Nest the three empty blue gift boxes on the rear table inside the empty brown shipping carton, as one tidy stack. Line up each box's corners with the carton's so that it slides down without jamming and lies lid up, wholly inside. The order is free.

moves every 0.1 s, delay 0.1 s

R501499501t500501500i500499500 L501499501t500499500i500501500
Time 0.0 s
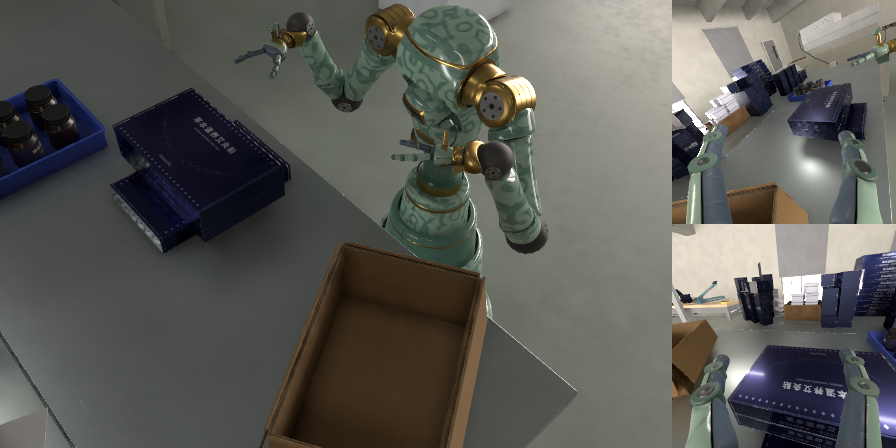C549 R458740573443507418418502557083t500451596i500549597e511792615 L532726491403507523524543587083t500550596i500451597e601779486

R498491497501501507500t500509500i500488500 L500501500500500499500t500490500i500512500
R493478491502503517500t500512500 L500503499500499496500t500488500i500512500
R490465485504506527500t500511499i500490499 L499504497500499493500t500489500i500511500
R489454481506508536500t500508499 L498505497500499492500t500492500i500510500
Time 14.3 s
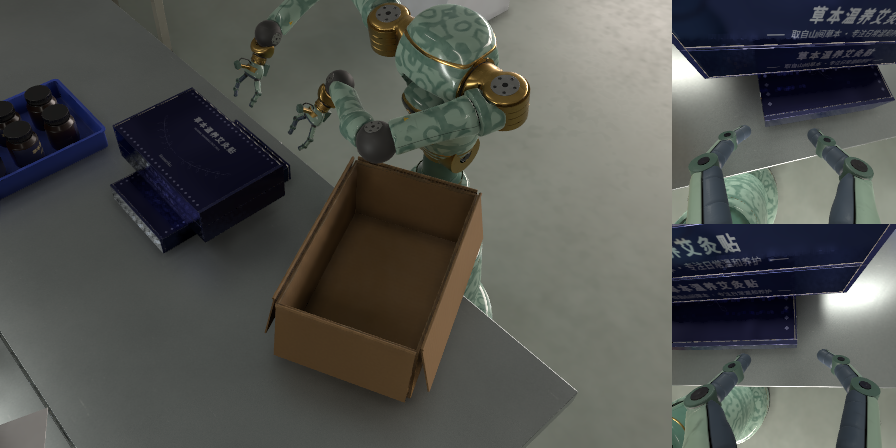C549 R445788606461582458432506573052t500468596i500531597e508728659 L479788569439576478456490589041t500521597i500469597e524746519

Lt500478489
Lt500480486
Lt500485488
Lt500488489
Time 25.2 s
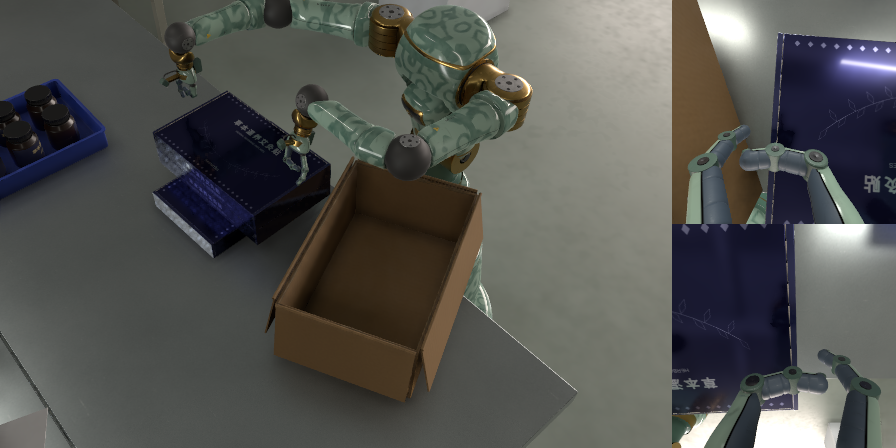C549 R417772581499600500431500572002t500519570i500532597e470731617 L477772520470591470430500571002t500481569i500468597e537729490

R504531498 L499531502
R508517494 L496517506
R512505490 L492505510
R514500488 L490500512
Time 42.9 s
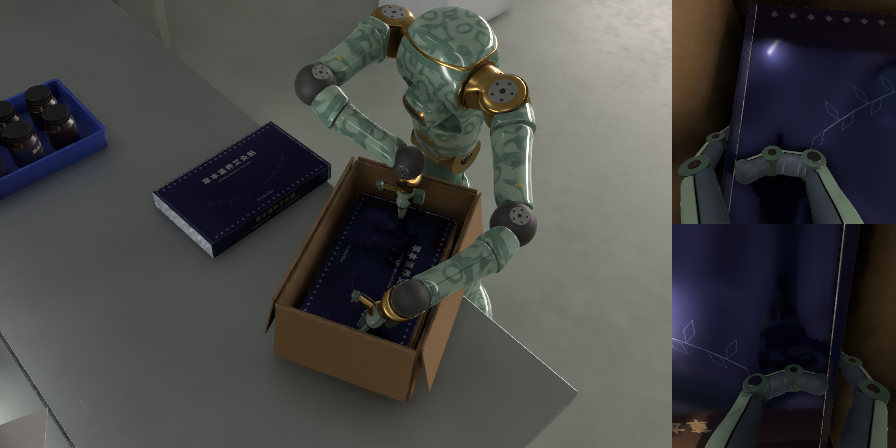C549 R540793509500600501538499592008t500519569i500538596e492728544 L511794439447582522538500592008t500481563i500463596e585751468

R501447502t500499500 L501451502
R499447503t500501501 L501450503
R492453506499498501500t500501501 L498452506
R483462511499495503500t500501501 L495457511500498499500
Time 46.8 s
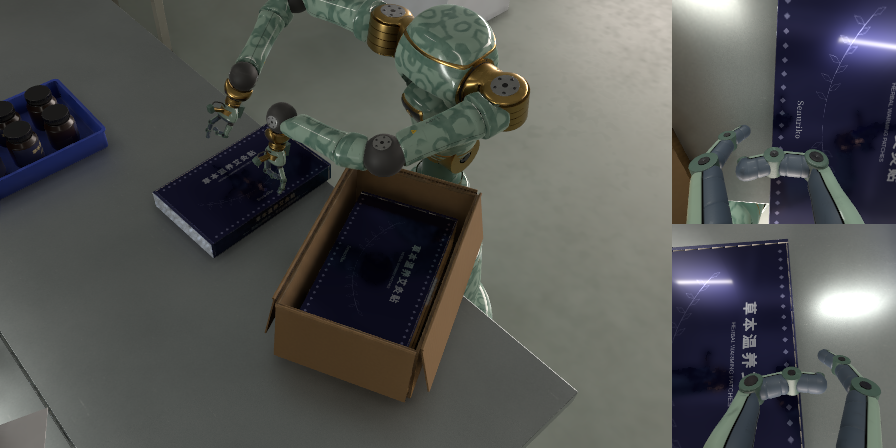C549 R431791569458582461431500572002t500518570i500532597e480733637 L465791534481596482431500572002t500481564i500468597e527745508

R502518500 L502517500503500503500
R502536500499499500500 L502534500506501505500
R502537499 L501536500505501504500
R504530498500500500500 L500529501
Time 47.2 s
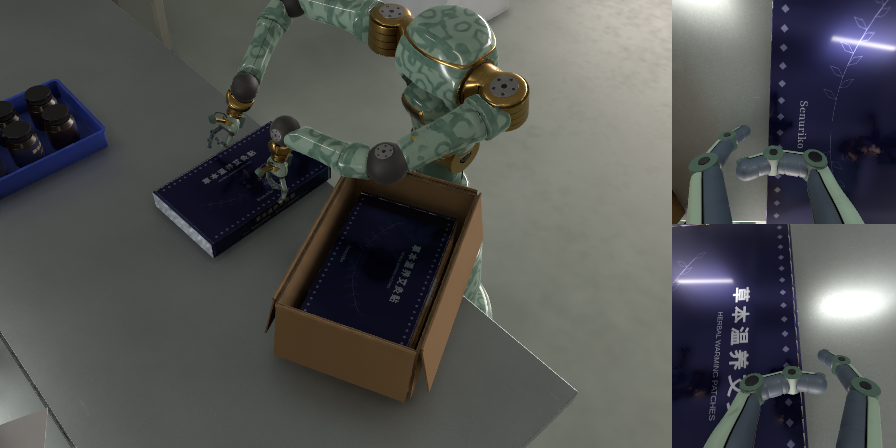C549 R431801569459582460430500572002t500519570i500532597e478734634 L465800534477596488432493573002t500481563i500468597e529749507

R508517494 L496516506
R512505490 L492505511
R514500488 L490500513
R513498487t500498506 L490497511
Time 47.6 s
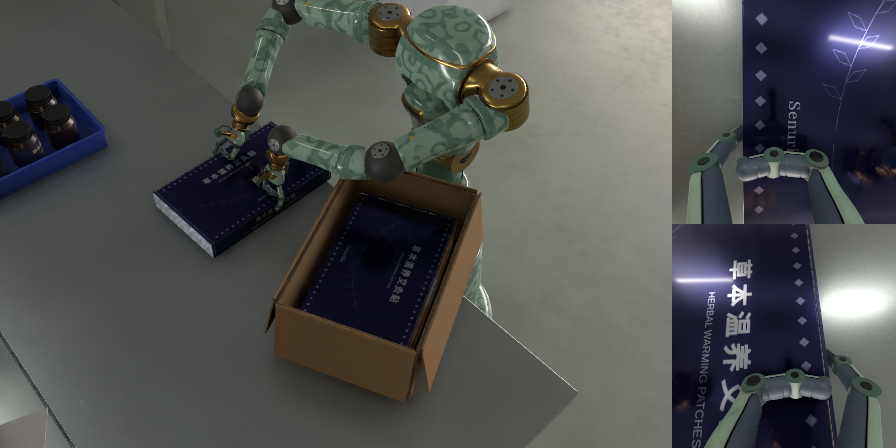C549 R434807566459582460430500572004t500520566i500535597e476737631 L462807537476596488432492573005t500481563i500465597e528753512

R510492491t500496509 L494490508
R506484495t500494509 L498482504
R504478497t500493506 L501478502
R503478498t500495500 L502478502
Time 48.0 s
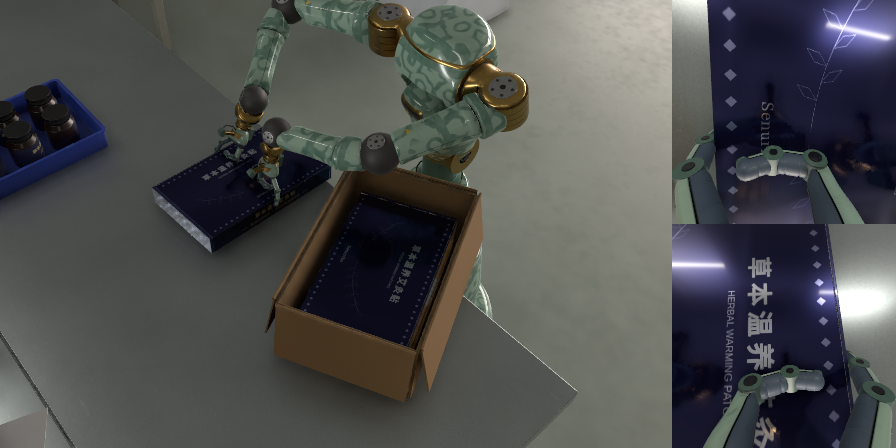C549 R437803564459582460431500572018t500517573i500546595e476736631 L460803539476596488432492573019t500481563i500452594e526751516

R503486498t500498494 L501486502
L501493502
L501497502
hold
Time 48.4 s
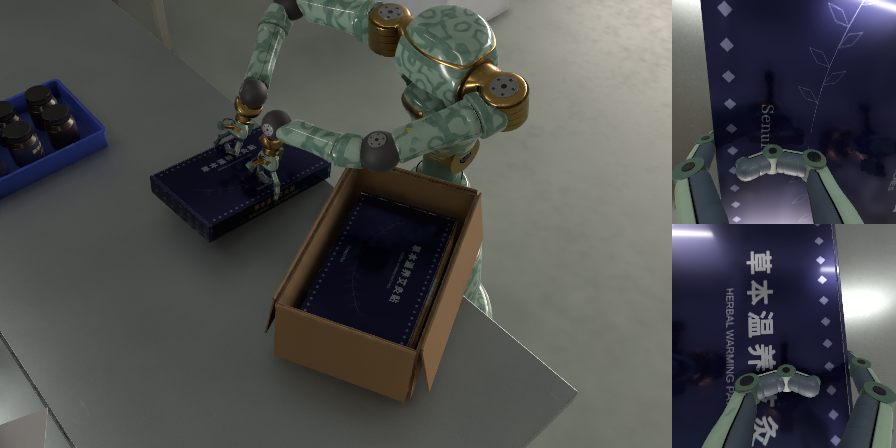C549 R437799564459582460431500572022t500514568i500547594e477735633 L460798539476596488432492573019t500481564i500452594e526749515

Rt500500499
R503495498t500500498 L502496501
R505484495500499500500 L504484499
R507470492 L507471497
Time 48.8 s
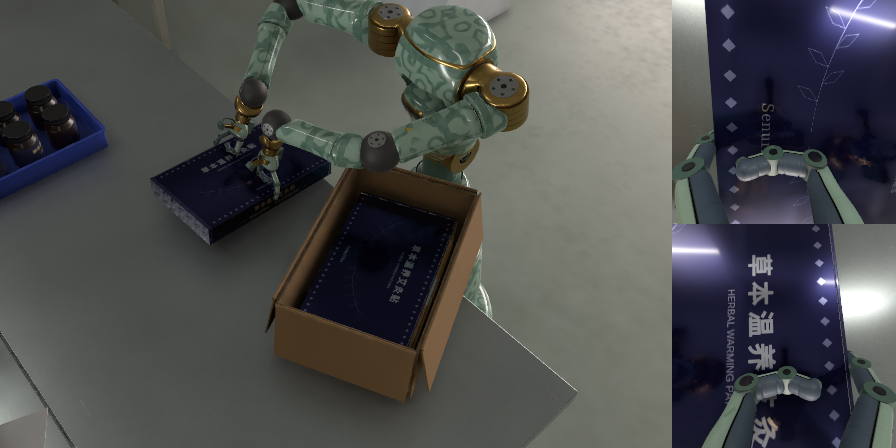C549 R437798564459582460431500572022t500514565i500547594e477735633 L460797539476596488432492573019t500481563i500452594e526748514

R510457490500498500500 L510458494500499501500
R512449488 L512450492500498500500
R513446487500498500500 L513446491
R513445487500498500500 L513445491500498500500
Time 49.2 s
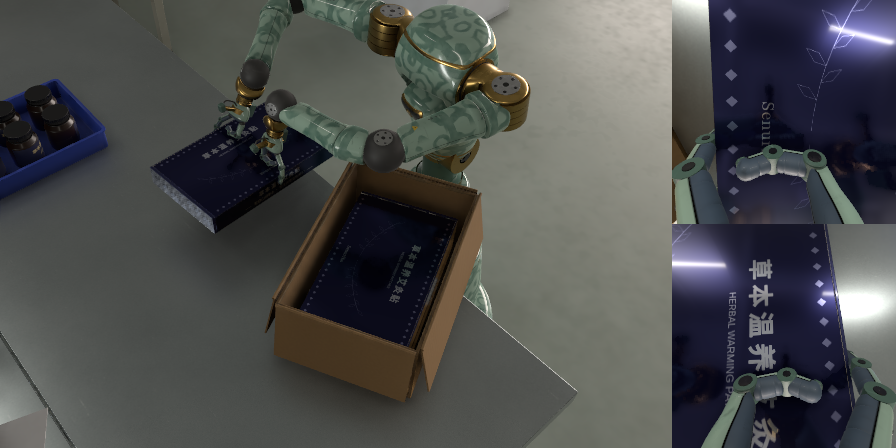C549 R440780560460582460429500571022t500514565i500547594e478732635 L464779536476596488430492571019t500481564i500452594e527741507

R514444488500498500500 L512445492499498500500
R515446486500497500500 L514447490499498499500
R521454479500496500500e493482485 L521454484499497499500
R528464471500495501500e490478478 L529465477499496499500e517480476
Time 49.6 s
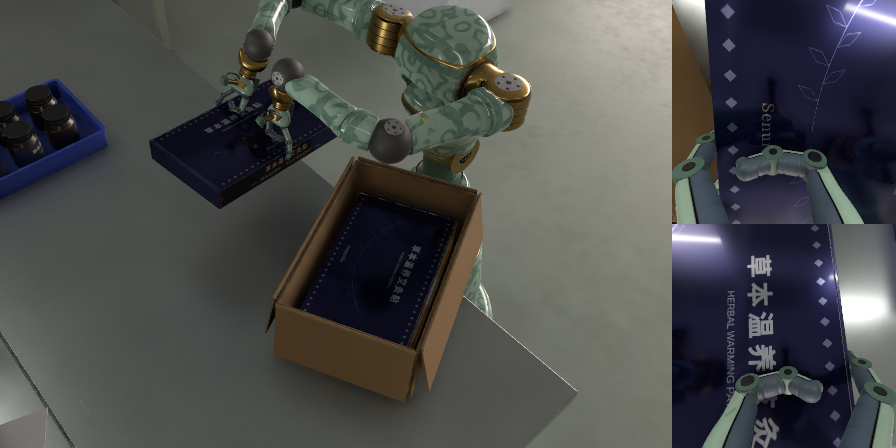C549 R446756553462582458427501568023t500514565i500548594e477725632 L471755530478596485427494569018t500481563i500452594e530727499

R535478464500494501500 L536479470500495500500e524481467
R539490460500494500500 L540491467500494499500e531486464
R540496459500494500500 L542498466499494499500e534494465
R540498459500494500500 L542499466499494499500e537493468
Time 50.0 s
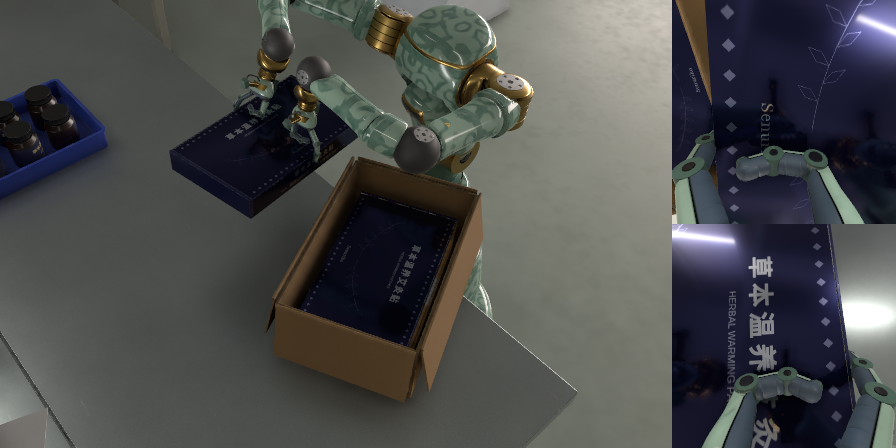C549 R459751538464582455422501563023t500514565i500548594e473719623 L485751517480597483423495563018t500481564i500452594e540722487

R540498459500493500500 L542498466499494499500e540492471
R540498459500493500500 L542498466499494499500e542495474
R540498459500494500500 L542499466499494499500
R540498459500494501500 L541498466499494499500
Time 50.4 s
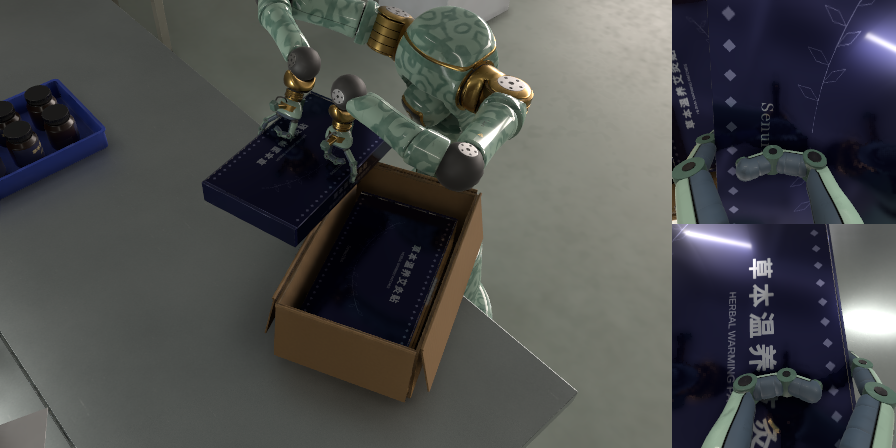C549 R475751521469582452417501556023t500514565i500548594e469714604 L503751502483597480417497556018t500481563i500452594e557719474

R540498459500494501500 L541498466500494499500
R540498459500493500500 L541499466500494499500
R540498460500493500500 L541499467499494499500
R540498460500494500500e518494451 L540499467499494499500
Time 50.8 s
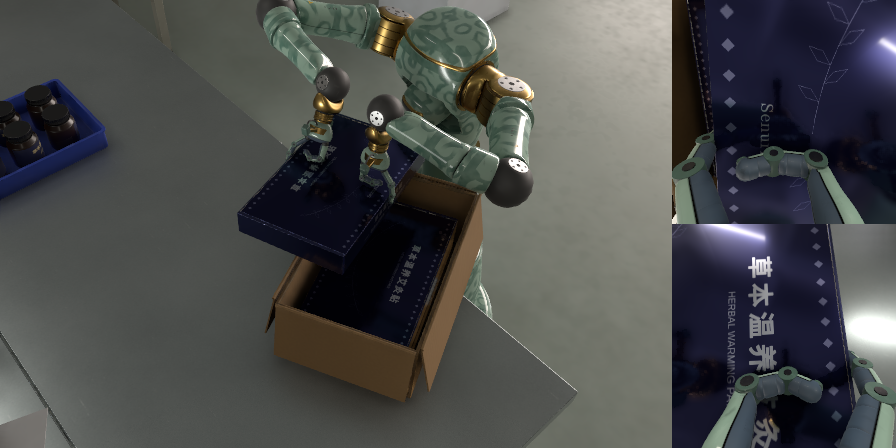C549 R491751503473582450412501548023t500514565i500548594e472711582 L520751487486597479412498548018t500481563i500452594e578721467

R540497460500494500500 L540499467499494499500
R539498462500494500500 L539499468499494499500
R533498468500494501500 L532498473499495499500
R526498475 L524498480499497499500
